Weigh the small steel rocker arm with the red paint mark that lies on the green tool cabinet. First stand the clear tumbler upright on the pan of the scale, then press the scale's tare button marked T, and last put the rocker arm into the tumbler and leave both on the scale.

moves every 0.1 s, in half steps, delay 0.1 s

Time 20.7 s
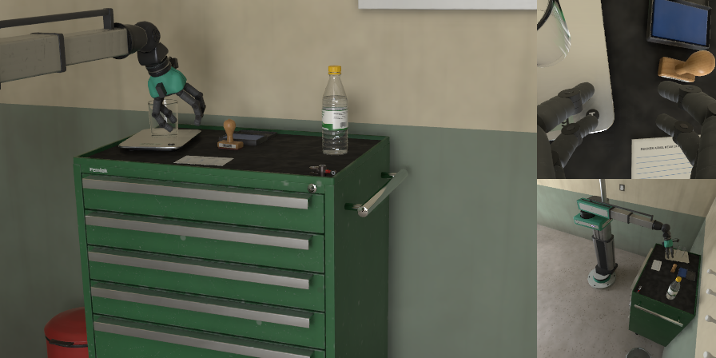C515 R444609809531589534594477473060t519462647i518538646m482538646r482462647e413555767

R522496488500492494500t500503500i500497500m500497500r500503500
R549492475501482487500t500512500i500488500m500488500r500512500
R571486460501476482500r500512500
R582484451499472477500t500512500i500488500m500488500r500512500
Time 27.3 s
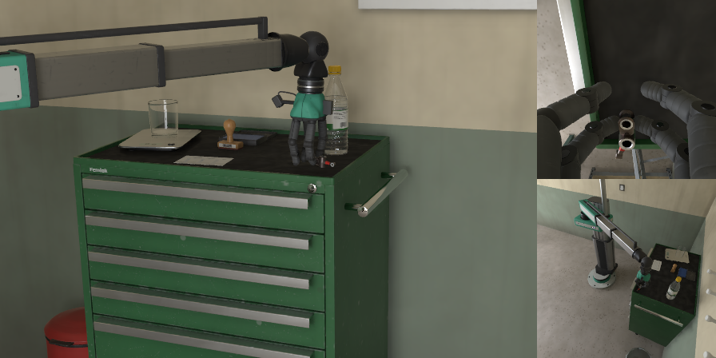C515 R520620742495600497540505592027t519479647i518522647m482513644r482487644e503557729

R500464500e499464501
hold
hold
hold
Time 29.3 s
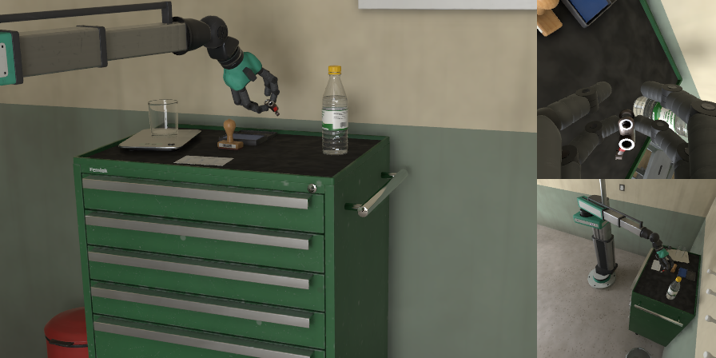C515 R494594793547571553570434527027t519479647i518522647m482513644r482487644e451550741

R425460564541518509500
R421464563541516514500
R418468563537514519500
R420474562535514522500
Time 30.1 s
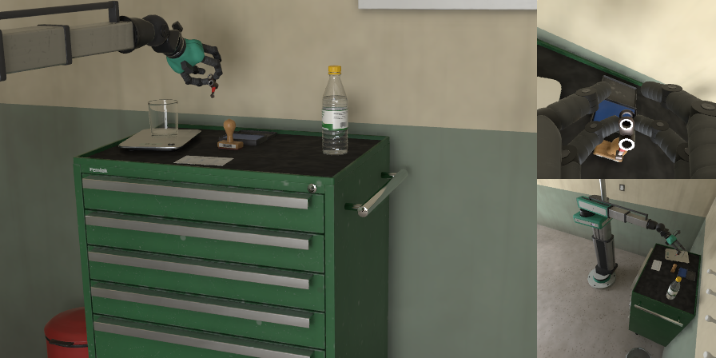C515 R458581822546550573587456476027t519479647i518522647m482513644r482487644e419550755

R412496558522510535500
R411498553521510536500
R415498549518510533500
R432498540513508527500
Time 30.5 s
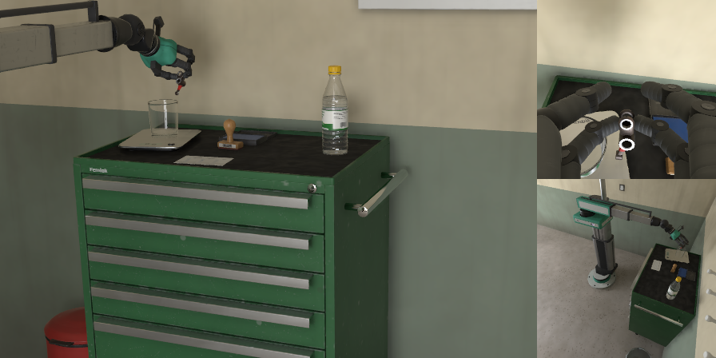C515 R441580834540549577592482464027t519479647i518522647m482513644r482487644e405550764

R448498528512506519500
R472498515506502511500
hold
hold
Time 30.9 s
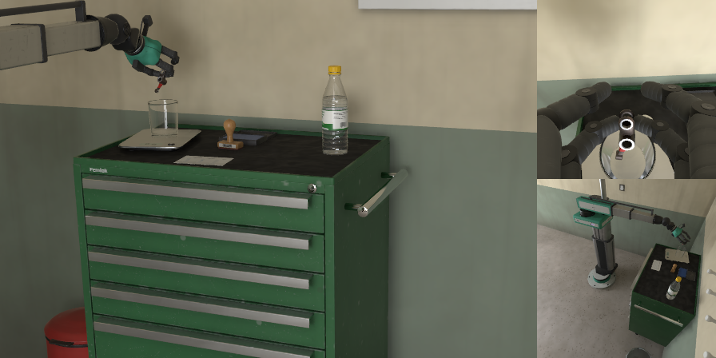C515 R429580840536549580591499459027t519479647i518522647m482513644r482487644e397550768

hold
R500500500
R500510500e500510500
R500526500e499528499
R500542500e500538500
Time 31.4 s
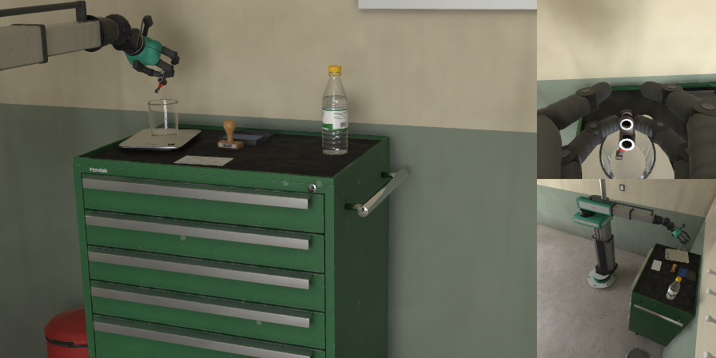C515 R429581840536549580591499460027t519479647i518522647m482513644r482487644e397551768

R500552500e501544501
R500556500e502544504
R500552500e501544501
R500544500e499544499
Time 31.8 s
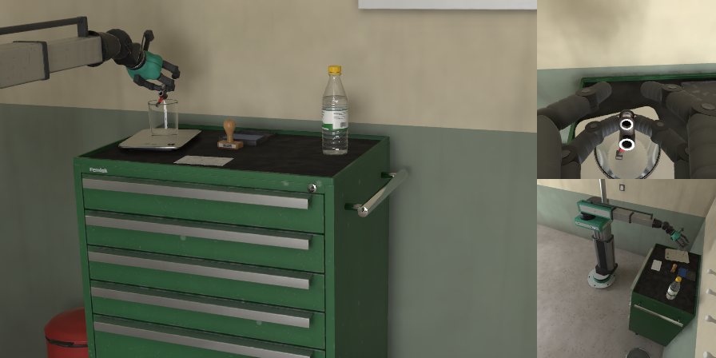C515 R429591840535550579591499460027t519479647i518522647m482513644r482487644e397560769

R500532500e498540496
R500514500503500500500
hold
hold
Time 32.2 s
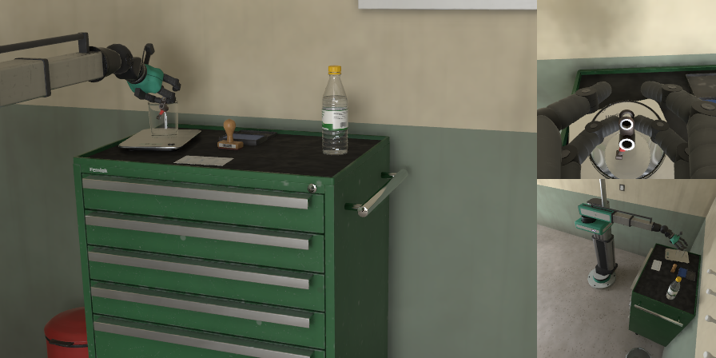C515 R429598840536549580591499460027t519479647i518522647m482513644r482487644e397568768

R500500500
hold
Rm500506500r500494500
Rm500510499r500490499
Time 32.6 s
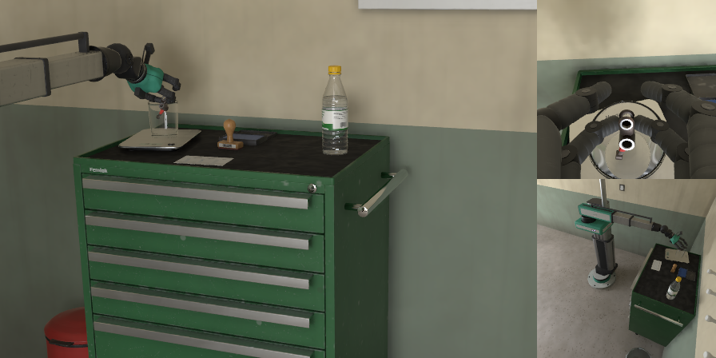C515 R429597840536549580591499460027t519479647i518522647m482513644r482487644e397567768

hold
Rm500509499r500490499
Rm500501501r500496501
Rm500497502r500501502
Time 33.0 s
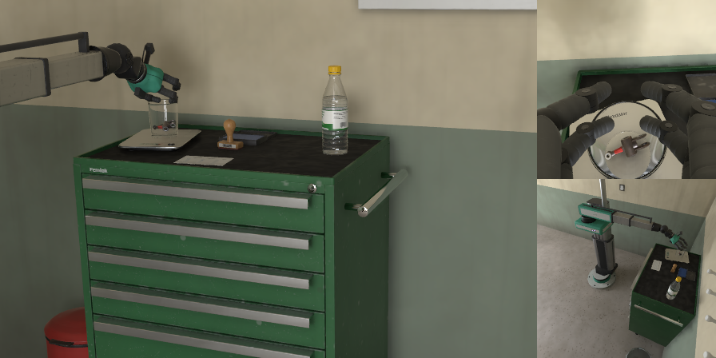C515 R429597840536548580591500460027t519479647i518522647m482521643r482479643e397567768

Rm500492502r500507502
Rm500492502r500508502
Rm500494500r500508501
Rr500508500
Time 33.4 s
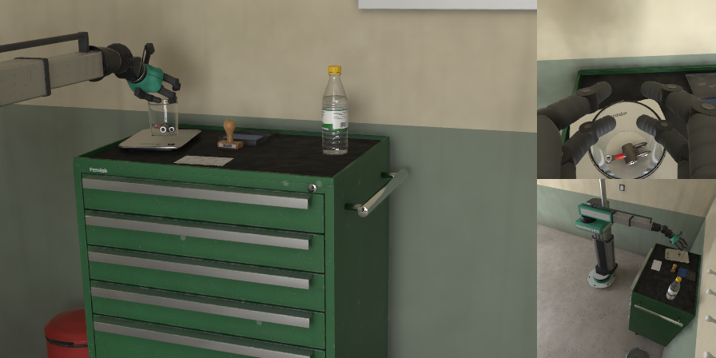C515 R429597840535549580591500460027t519479647i518522647m482516645r482482645e397567768

Rm500502499r500505499
Rm500504500r500498500
Rm500504501r500495501
R500496497501500499500t500497500i500503500m500509502r500487501
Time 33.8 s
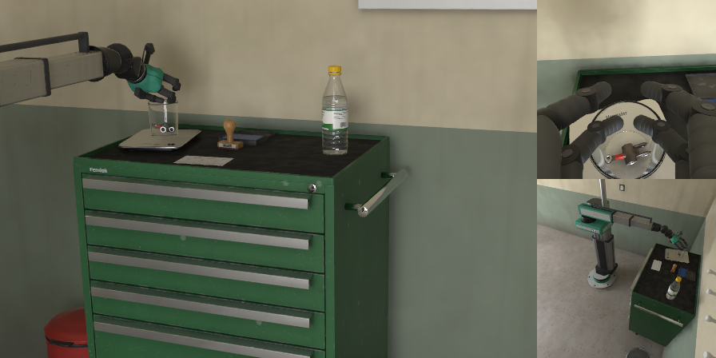C515 R429597840536549580591500460027t519479647i518522647m482515645r482488645e397567768

R495482487510500495500t500489500i500511500m500519502r500481501
R488468472517500494500t500481500i500519500m500525501r500476501
R476470444515500493500t500482500i500518500r500480500
R467480422510500495500
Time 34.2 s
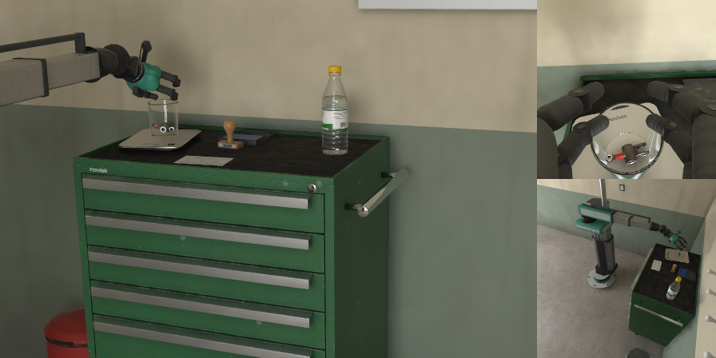C515 R428593837537542583591500460047t519468647i518531647m482532647r482470647e395567764

R462488415507500498500
R464492416504500498500
R470494427
R476496444501500499500
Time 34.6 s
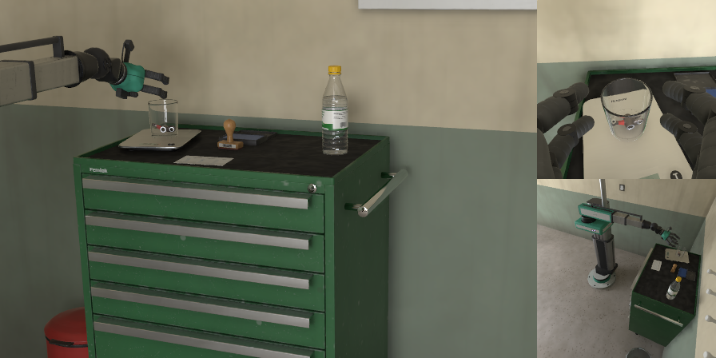C515 R421590822538537585591500460069t519457647i518542647m482543647r482458647e387567745

R488498472
R496500493
R500502500500500500500
hold
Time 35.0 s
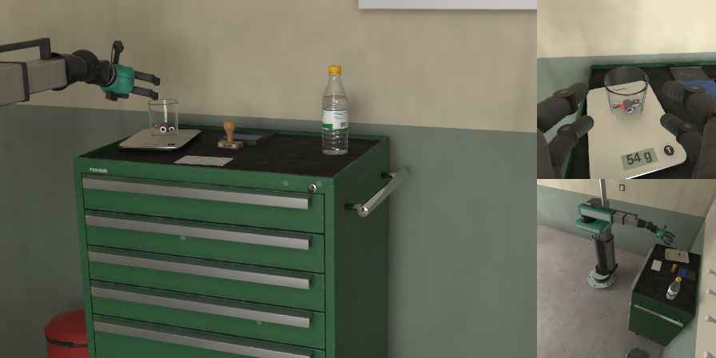C515 R417589812538536585591499460070t519457647i518543647m482543647r482457647e383567737

hold
hold
hold
R500500500
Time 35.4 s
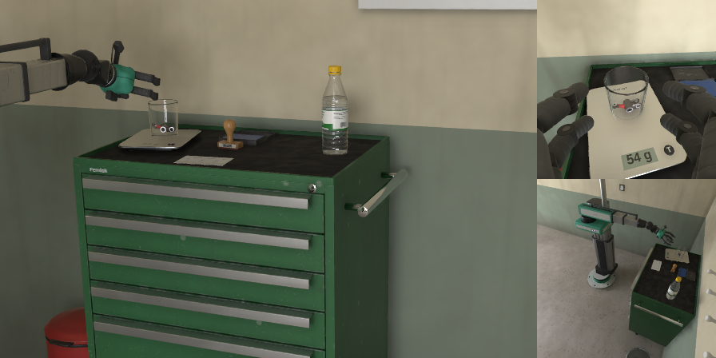C515 R417590812538536585591499460070t519457647i518543647m482543647r482457647e383567737

hold
hold
hold
hold
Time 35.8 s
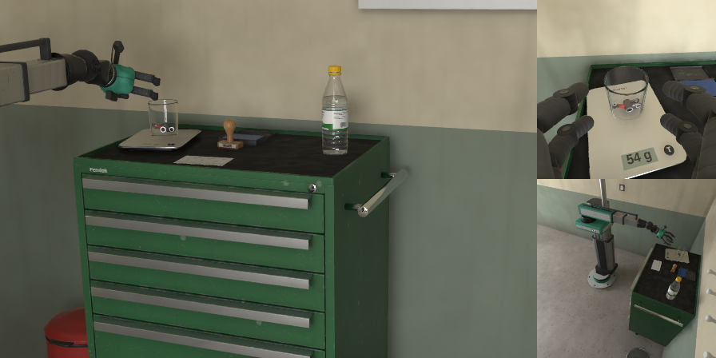C515 R417590812538536585591499460070t519457647i518543647m482543647r482457647e383567737

done
